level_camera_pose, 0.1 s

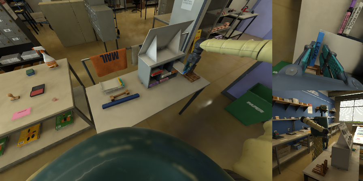R 477 553 691, -1 100 -1, -48 0 88, 24. Base. Head 8 51. Camera 766, 0 78 62, 100 0 0
R619638423499600499452500588024 B500500500 E500500

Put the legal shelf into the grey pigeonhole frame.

R615638430500600500452500588024 E501500
